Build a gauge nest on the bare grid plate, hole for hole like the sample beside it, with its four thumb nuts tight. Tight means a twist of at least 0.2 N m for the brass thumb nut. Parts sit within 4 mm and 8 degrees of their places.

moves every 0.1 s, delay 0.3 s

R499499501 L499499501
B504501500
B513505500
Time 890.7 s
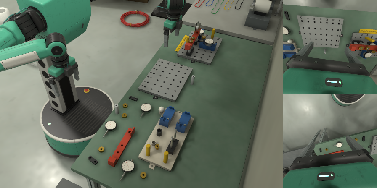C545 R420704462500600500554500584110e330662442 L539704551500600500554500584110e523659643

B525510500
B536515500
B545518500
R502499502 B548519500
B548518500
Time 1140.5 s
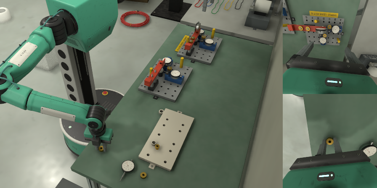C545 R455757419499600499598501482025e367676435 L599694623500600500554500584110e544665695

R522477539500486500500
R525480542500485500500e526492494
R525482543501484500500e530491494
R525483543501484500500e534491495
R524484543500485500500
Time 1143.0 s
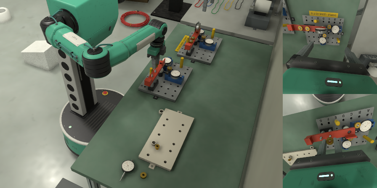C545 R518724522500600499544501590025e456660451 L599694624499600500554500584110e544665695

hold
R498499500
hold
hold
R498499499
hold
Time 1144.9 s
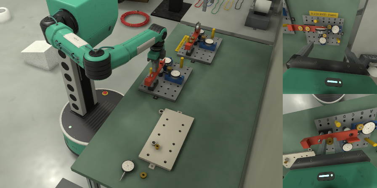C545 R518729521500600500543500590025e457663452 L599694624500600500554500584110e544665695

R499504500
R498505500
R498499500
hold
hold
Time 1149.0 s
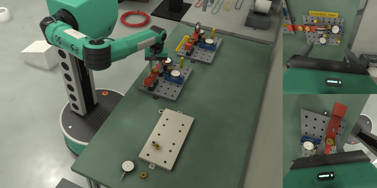C545 R518731521500600500400500501032e458653454 L599694624500600500554500584110e544665695

R498501500500482500500
R498501500500467500500
R498500500500454500500
R499499499500449500500
R499499499500447500500
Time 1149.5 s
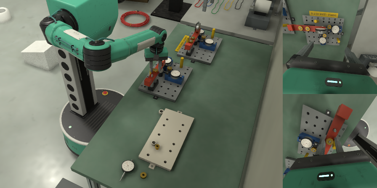C545 R518731521500600500402500480032e458654454 L599694624500600500554500584110e544665695

R498499500501447500500e500504499
R498500500501447500500
R499499500500447499500
R499499500500447499500
R499499500500447500500
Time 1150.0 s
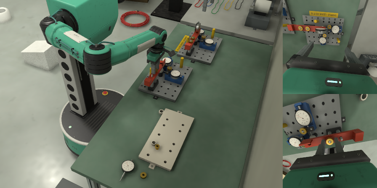C545 R518731521499600500462500408032e458658453 L599694624500600500554500584110e544665695

R498500500500448500500e501504500
R498499500500448500500
R499499499500447500500
R499499499501447500500
R499499500501447500500e500504499
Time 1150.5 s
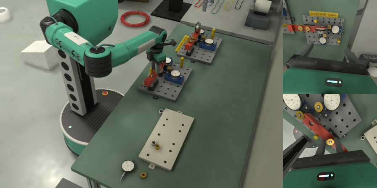C545 R518731521499600500558500419032e458660452 L599694624500600500554500584110e544665695

R498500500500447500500
R498500500500447500500
R499499500500447500500
R499499499500447500500e500501500
R499499499501448500500
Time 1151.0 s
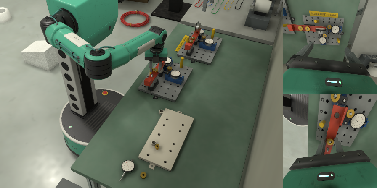C545 R518732521499600499600501506032e458663452 L599694624500600500554500584110e544665695

R499499500501448500500
R499499500500447499500
R498499500500447499500e501500501
R498499500500448500500
R499499499500451500500
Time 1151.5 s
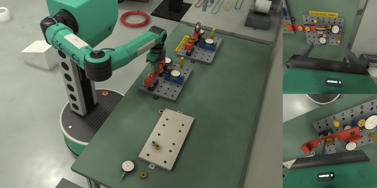C545 R518731521499600500548500588032e457665452 L599694624500600500554500584110e544665695

R499500499500470500500
R499499500500490500500
R498499500500498500500
R498499500500500500482
hold
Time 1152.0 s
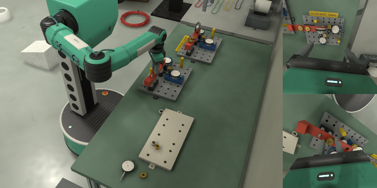C545 R518731521500600500473500596032e457666451 L599694624500600500554500584110e544665695

hold
hold
R499499500500504500500
R499499500500523500500
R499499500500543500500
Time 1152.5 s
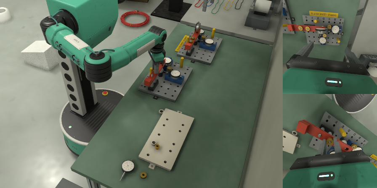C545 R518731521500600500472500596024e457666451 L599694624500600500554500584110e544665695

R499499500500553500500
R499499500499555500500e501494501
R498499499499554500500
R498499499499554500500
R498499499499555500500
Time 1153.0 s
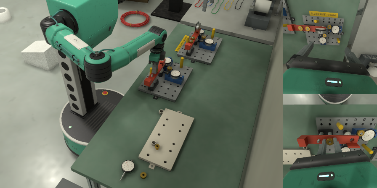C545 R518731521499600500537500593024e457665451 L599694624500600500554500584110e544665695

R498499499500555500500
R498499499500554500500e501497501
R498499499499554500500
R498499500499555500500
R498499500500555500500e501495502
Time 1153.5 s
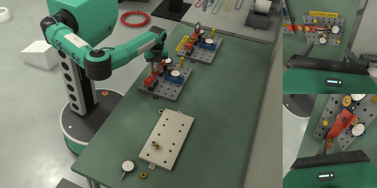C545 R518731522500600500599500515024e457664452 L599694624499600500554500584110e544665695

R498499500500554500500
R498499500500555501500
R498499500500555501500
R498499500500554500500
R497499500500555500500e501494502
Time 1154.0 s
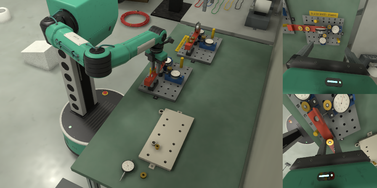C545 R518731521500600500563500422024e457661452 L599694624499600500554500584110e544665695

R498499500500554500500
R498499500500554501500
R498499500500555501500
R498499500500554500500
R498499500500555500500e501494502
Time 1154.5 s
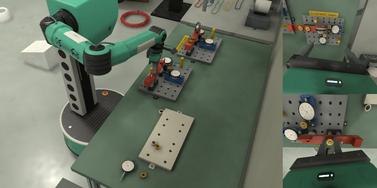C545 R518731521500600500465500406024e457658453 L599694624500600500554500584110e544665695

R498499500500555500500
R499499500500551501500
R499499500500531501500
hold
hold
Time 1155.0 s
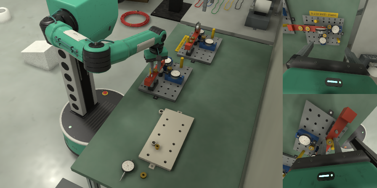C545 R518732521500600500402500483024e457656453 L599694624500600500554500584110e544665695

R498499501499500500500
hold
hold
R498499500501500500510
R498499500501500500507
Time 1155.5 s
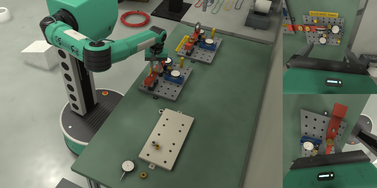C545 R518732521500600500400500501024e458655453 L599694624500600500554500584110e544665695

hold
hold
R499499499500496500500
R499499499500477500500
R499499499500457500500e501504500
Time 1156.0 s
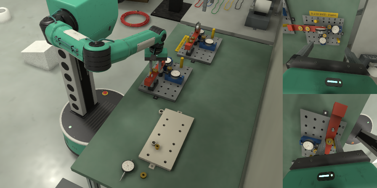C545 R518731522500600500400500501031e457655453 L599694624500600500554500584110e544665695

R499499500500448500500
R499499500500445500500
R498499500500445500500
R498500499500446500500e500504499
R499499500500446499500
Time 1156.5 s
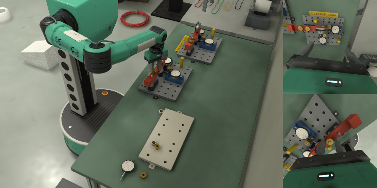C545 R518731521499600500420499440031e458656453 L599694624500600500554500584110e544665695

R499499500501446499500
R498499500501445500500
R499499499500445500500e501504500
R499500499500446500500
R498500500500446500500
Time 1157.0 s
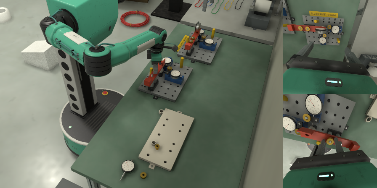C545 R518731521499600500512500401031e457659452 L599694624500600500554500584110e544665695

R498499500500446500500
R499499500501445499500e501501501
R499499500501446500500
R498499499500446500500
R499499500500445500500
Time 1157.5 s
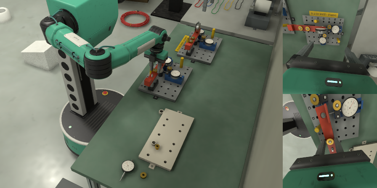C545 R518731521499600500592500460031e458662452 L599694624500600500554500584110e544665695

R499500500500446500500
R499499500500446500500
R498499499500445500500e500501500
R498499499501445500500
R499499500501446500500
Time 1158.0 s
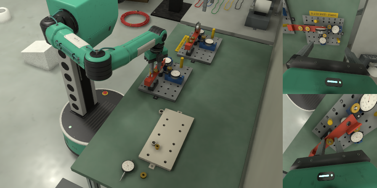C545 R518732521499600499581501559031e458664452 L599694624500600500554500584110e544665695

R499499500500446499500
R499500500500449499500e501502500
R498500500500469500500
R499499500500489500500
hold
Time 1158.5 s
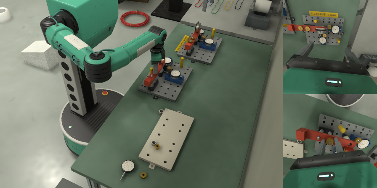C545 R518731521500600500490500600031e457666451 L599694624500600500554500584110e544665695

R499499499500501500482
hold
hold
hold
R498499500500504500500
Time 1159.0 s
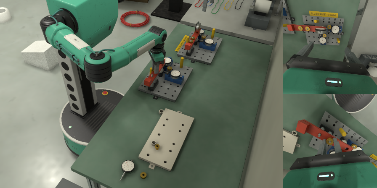C545 R518731521500600500472500596025e457666451 L599694624499600500554500584110e544665695

R498499500500523500500
R498499500500543500500
R498499500500552500500
R498499500500554500500e501495502
R498499500500555500500
R498499500500555501500
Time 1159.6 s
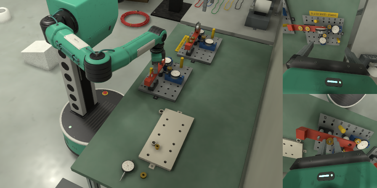C545 R518731521500600500507500600024e457666451 L599694624499600500554500584110e544665695

R498499500500554501500
R498499500500555501500
R498499500500554500500
R498499500500554500500e502496502
R498499500500555501500
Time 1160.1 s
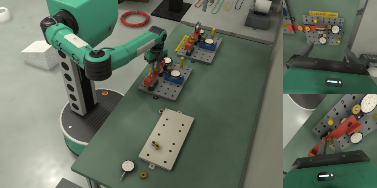C545 R518731521500600500589500545024e457664452 L599694624500600500554500584110e544665695

R498499500500555501500
R498499500500554500500
R498499500500554500500e502495503
R498499500500555501500
R498499500500555501500
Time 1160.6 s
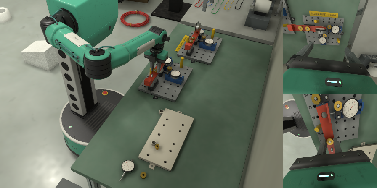C545 R518732521500600500584500445024e457662452 L599694624500600500554500584110e544665695

R498499500500554500500
R498499500500554500500e501494502
R499499500500555500500
R499499500500555500500
R498499500500555500500
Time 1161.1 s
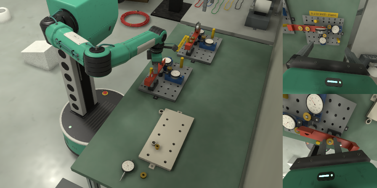C545 R518732521500600500495500400024e457660452 L599694624499600500554500584110e544665695

R498498500500554500500
R499498500500554501500e502493503
R499498500500551501500
R498498500500531500500
R498498500500511500500
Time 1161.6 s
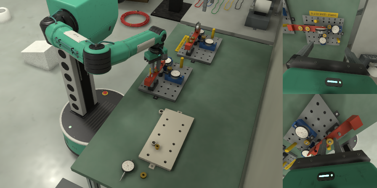C545 R518732521500600500412500453024e457657453 L599694624499600500554500584110e544665695

hold
hold
R498498500500500500510
R498498500500500500507
R499499499500499500500
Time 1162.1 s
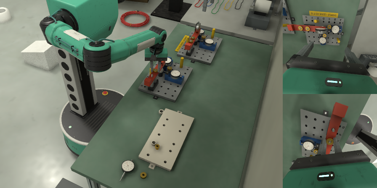C545 R518732521500600500400500501024e457655453 L599694624499600500554500584110e544665695

R499501499500492500500
R499502499500482500500
R498501500500467500500
R498499500500454500500
R498499500500448500500e501504500
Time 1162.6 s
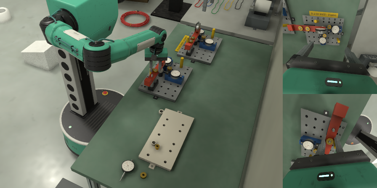C545 R518732521500600500400500496031e457655453 L599694624500600500554500584110e544665695

R499499500500447500500
R499499500500447500500
R499500500500447500500
R499499499500447499500
R499499499501447499500e500502500
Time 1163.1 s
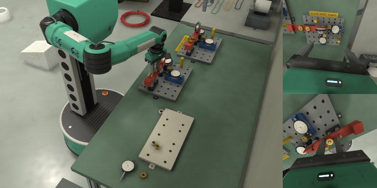C545 R518732521499600500436499423031e458658453 L599694624500600500554500584110e544665695

R498499500501447500500
R498499500500447500500
R499499500500447500500
R499500500500447500500
R499499499500448500500
